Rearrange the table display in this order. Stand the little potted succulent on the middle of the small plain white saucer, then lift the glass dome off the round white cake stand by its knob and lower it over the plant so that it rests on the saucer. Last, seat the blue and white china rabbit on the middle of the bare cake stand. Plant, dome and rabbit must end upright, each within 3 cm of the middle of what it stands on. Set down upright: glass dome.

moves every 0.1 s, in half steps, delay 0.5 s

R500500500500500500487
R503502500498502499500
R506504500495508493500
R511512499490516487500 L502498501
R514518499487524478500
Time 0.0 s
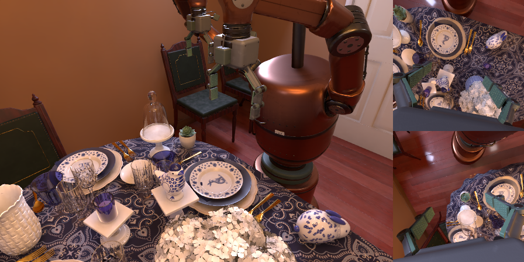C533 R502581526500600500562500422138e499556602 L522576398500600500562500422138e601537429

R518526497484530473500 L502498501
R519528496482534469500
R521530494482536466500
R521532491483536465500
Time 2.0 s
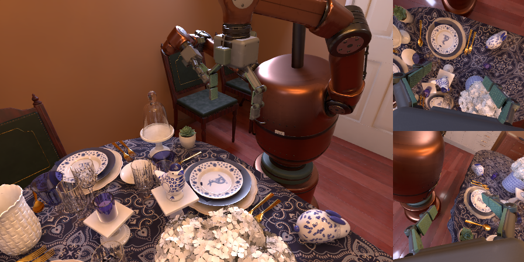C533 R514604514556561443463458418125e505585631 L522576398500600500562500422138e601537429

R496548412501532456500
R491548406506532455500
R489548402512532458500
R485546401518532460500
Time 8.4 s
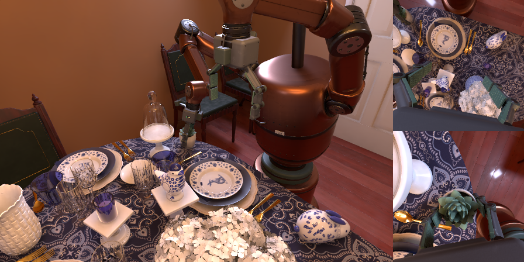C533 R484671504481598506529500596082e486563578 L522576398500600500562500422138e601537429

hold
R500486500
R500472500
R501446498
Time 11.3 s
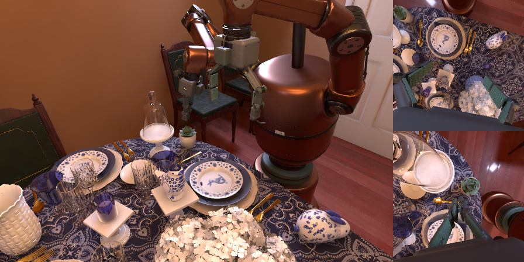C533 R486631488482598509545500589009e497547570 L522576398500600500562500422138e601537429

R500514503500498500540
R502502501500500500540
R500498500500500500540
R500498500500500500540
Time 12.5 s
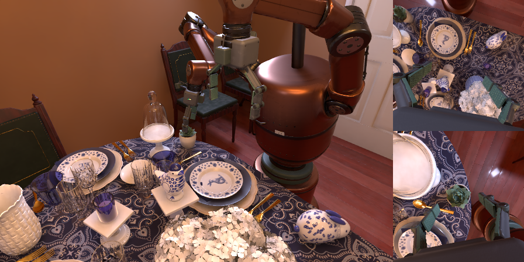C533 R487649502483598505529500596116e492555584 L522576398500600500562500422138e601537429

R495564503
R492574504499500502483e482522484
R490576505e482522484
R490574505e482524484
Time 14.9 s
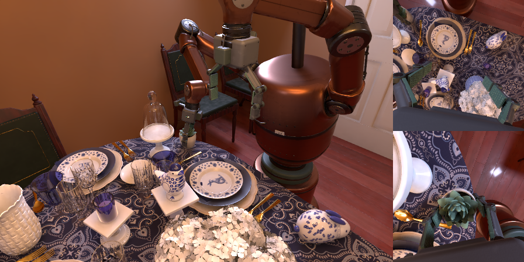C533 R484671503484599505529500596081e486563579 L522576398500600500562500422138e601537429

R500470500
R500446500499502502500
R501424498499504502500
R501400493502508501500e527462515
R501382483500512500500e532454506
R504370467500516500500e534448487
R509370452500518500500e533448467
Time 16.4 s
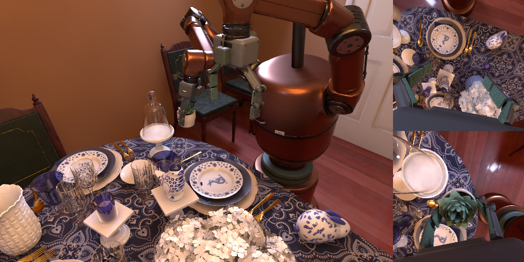C533 R485634492485599508544500590080e496549575 L522576398500600500562500422138e601537429

R406496413497526500500e498540397
R388510434497526503500e490552413
R373522458497524503500e482560425
R369532473497524503500e480566431
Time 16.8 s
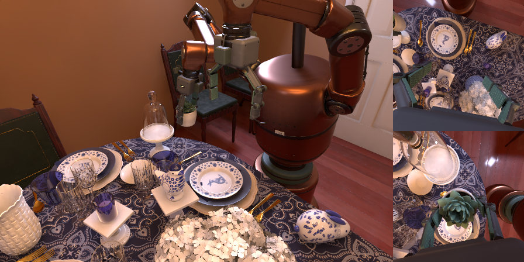C533 R486622472486598510556500583080e501544554 L522576398500600500562500422138e601537429

R368544483499524502500e482576435
R374556488500522503500
R383572490500520503500
R394586492499520504500
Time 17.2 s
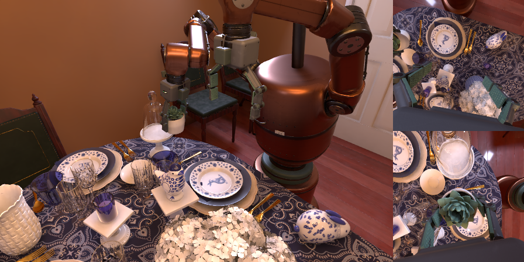C533 R473620455488599513569499573080e502550534 L522576398500600500562500422138e601537429

R413598494499518504500
R434606497499516504500
R457598498e495570469
R474584499500506503500
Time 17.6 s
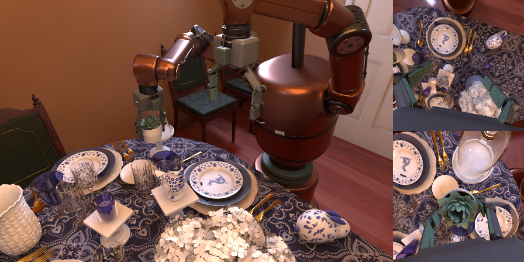C533 R451627451491599514578499562080e499563521 L522576398500600500562500422138e601537429

R487558500
R496536502
hold
R500504503
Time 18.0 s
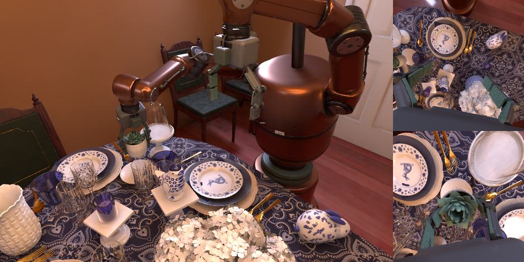C533 R435644449492599515585499553080e496582510 L522576398500600500562500422138e601537429

hold
hold
hold
hold
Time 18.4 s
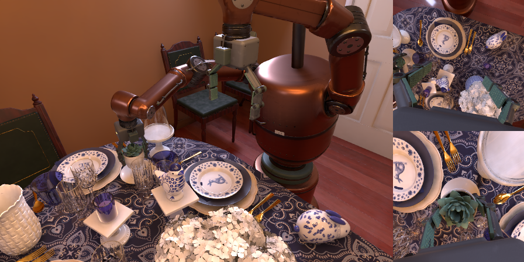C533 R432656449491598515586500551080e496589508 L522576398500600500562500422138e601537429

hold
R502494501
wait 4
R503510503
R506524502
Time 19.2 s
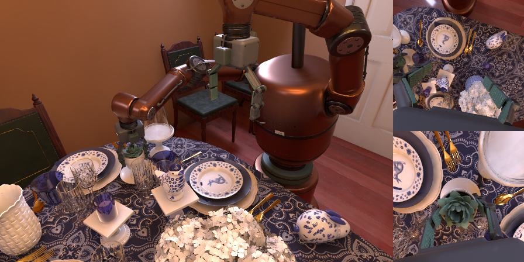C533 R432657449491598515586500551080e495589508 L522576398500600500562500422138e601537429

R507538504498498499500
R506544502
R503542503
R502538501
R502528501
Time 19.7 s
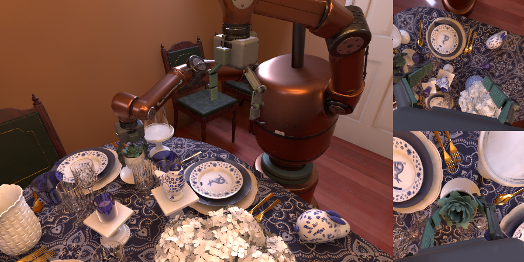C533 R432657449491598515586500551080e495588509 L522576398500600500562500422138e601537429

R502520501e500506494
hold
R500502500
hold
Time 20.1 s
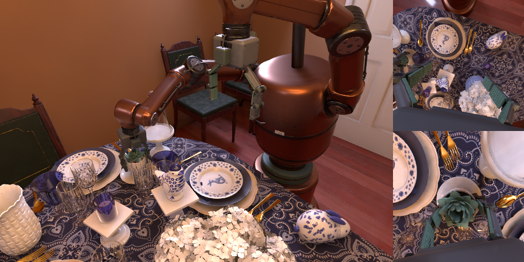C533 R433665450491599514586500551080e493590511 L522576398500600500562500422138e601537429

hold
hold
R502500501500500500524
hold
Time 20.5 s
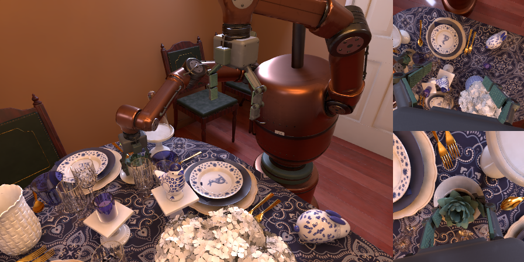C533 R433669450492599514586500551080e492591511 L522576398500600500562500422138e601537429

hold
hold
hold
hold
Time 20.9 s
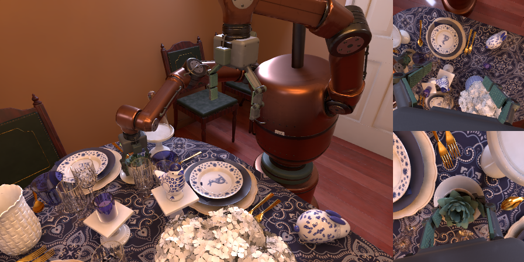C533 R433669450491599514586500551080e492591511 L522576398500600500562500422138e601537429

hold
hold
R503482497
R504464495
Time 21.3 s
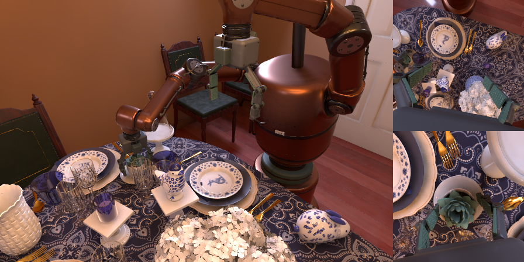C533 R433670450491599514586500551105e492591511 L522576398500600500562500422138e601537429

R505444491
R506436492500500500475
R511426491502500501500
R514414493502498501500e520464488
R525398498505494504500e523442498
R536386504506488505500e521424512
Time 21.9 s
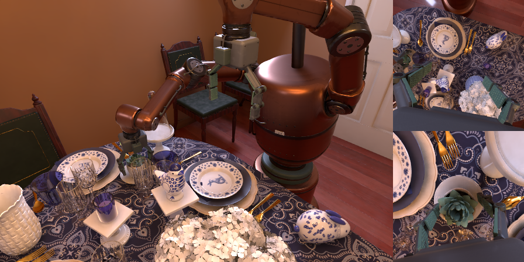C533 R433667449492599514586500551105e493591511 L522576398500600500562500422138e601537429

R546378508508484506500e522414527
R551376511509482508500e524414528
R551376517511480509500e527414530
R549376526511478509500e526414538
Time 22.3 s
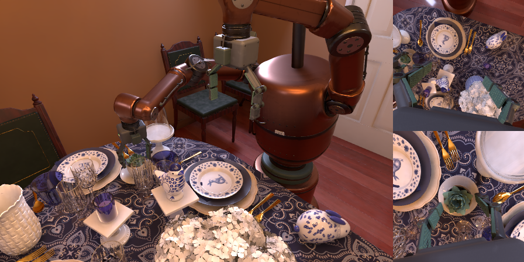C533 R435655448491599515586500552090e495587509 L522576398500600500562500422138e601537429

R546374539511478509500e525414548
R543378552511478509500e523416559
R538384566512478508500e523418569
R533392578512478508500
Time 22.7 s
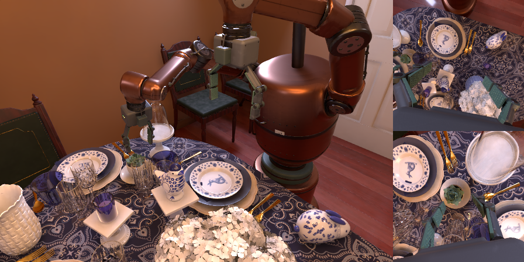C533 R441635449486598517581502559080e499572513 L522576398500600500562500422138e601537429

R527398589512480508500
R522406597509482508500
R515424597509486505500e512450594
R509446591507490504500
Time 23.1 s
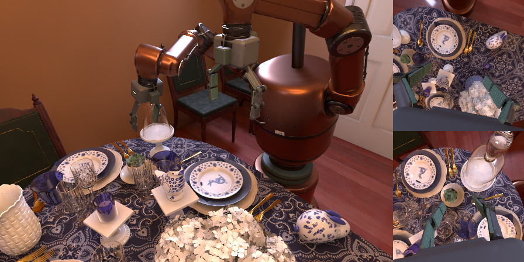C533 R450611455476595521571503570080e504554524 L522576398500600500562500422138e601537429

R502476569506494502500
R496500549
R495510525
hold
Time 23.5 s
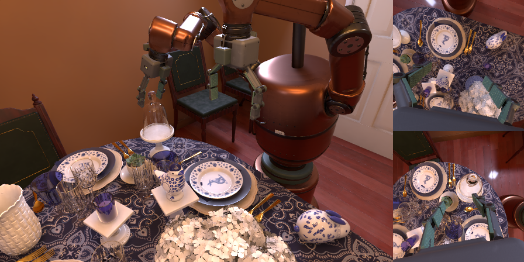C533 R454596468469592523563502578080e506545537 L522576398500600500562500422138e601537429

hold
hold
hold
hold
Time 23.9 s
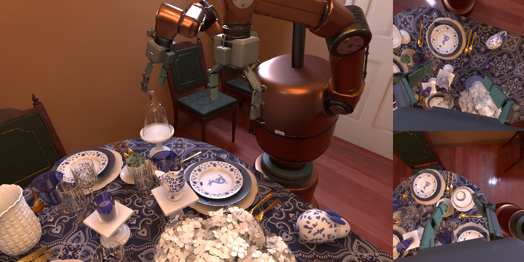C533 R455590481466591524559501581080e506540550 L522576398500600500562500422138e601537429

hold
R499518504
R495538509498500499481
R490558515
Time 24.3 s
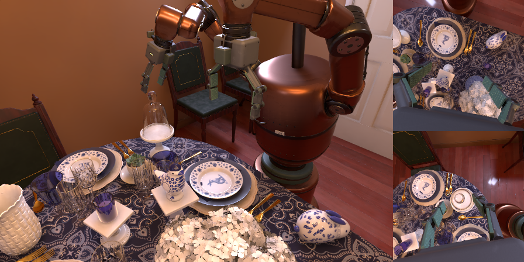C533 R455591483466591524559500581080e506540551 L522576398500600500562500422138e601537429

R483562517e482514519
R484554516
R485542511
R492524506
R496512505
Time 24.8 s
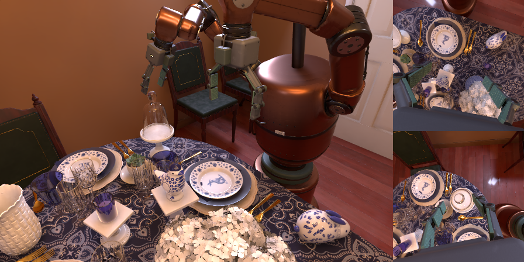C533 R454593483466591524559500581078e505541552 L522576398500600500562500422138e601537429

hold
R502500501501500498460
R500498500501500498460
R500500500500500500460
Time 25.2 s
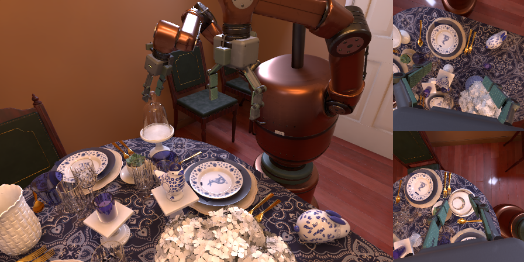C533 R451604486467591524559500581061e501543555 L522576398500600500562500422138e601537429

R500500500500500500460
R502500501500500500460
R502498501500500500463
hold
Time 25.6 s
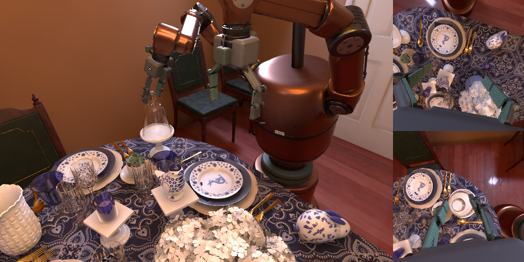C533 R451605486467591524559500581060e501544555 L522576398500600500562500422138e601537429

hold
hold
hold
hold
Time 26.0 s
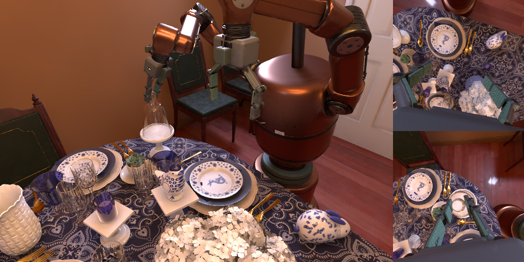C533 R451605486467591524559500581034e501544555 L522576398500600500562500422138e601537429

hold
R502486501
R500472500
R498454496500498500500
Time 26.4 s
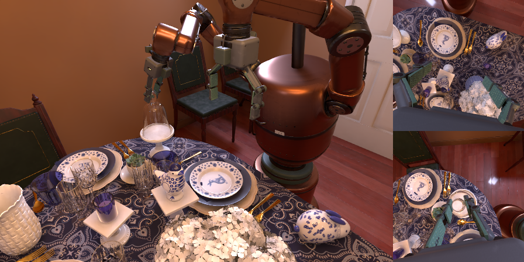C533 R451605486467591524559500581033e501544555 L522576398500600500562500422138e601537429

R496444486500496500500
R484444463500490503500e514494459
R468456436500482503500e510504435
R454468409500472503500e507518411
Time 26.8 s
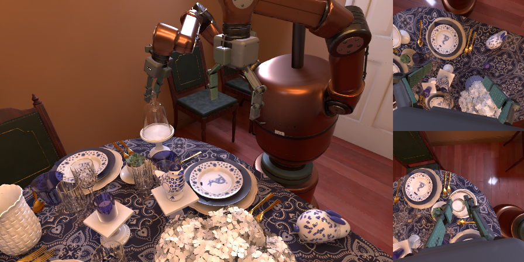C533 R451604486467591524559500581033e501544555 L522576398500600500562500422138e601537429

R446476394499464502500e502532402
R444490387499460502500e501544396
R442502388499460502500e503554395
R449518399499466504500e502556405
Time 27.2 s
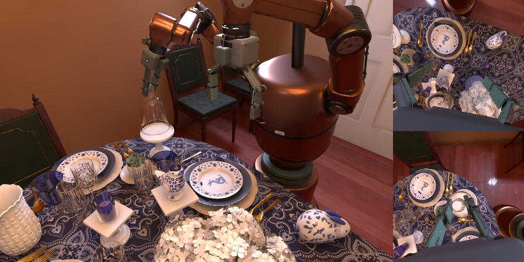C533 R449596483467591523556500583033e502543552 L522576398500600500562500422138e601537429

R457526414499472504500e503554419
R471530441e502542444
R481526463499490502500e501530464
R491516482e503514484
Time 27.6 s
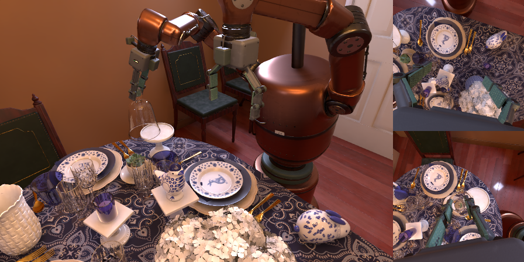C533 R440593465463592516538499592033e503548536 L522576398500600500562500422138e601537429

hold
hold
hold
hold
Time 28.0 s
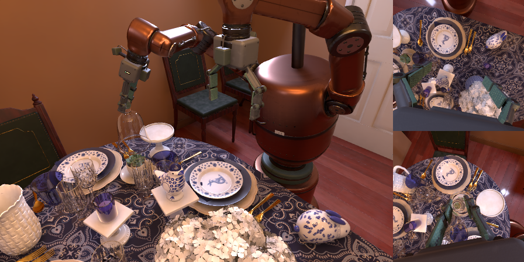C533 R433598451460591511524499597033e504557520 L522576398500600500562500422138e601537429

R503510503
R503524503
R503542503
R502552501
R502560501
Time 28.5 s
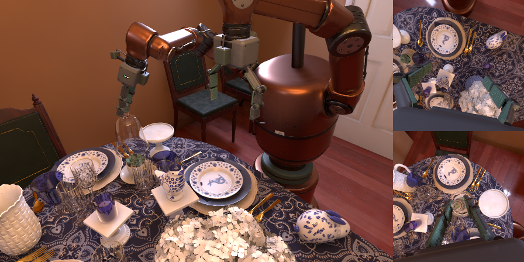C533 R432599449460591510523500597033e504559518 L522576398500600500562500422138e601537429

R502566501
R503570503e483510517
R503570503e483512514
R503564503e485512508
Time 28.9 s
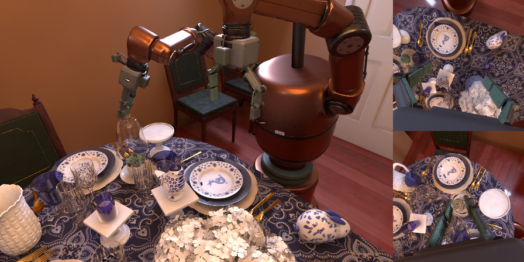C533 R432603450460591510523500597033e502559520 L522576398500600500562500422138e601537429

R502558501e488514505
R502548501
R502538501
R502526501
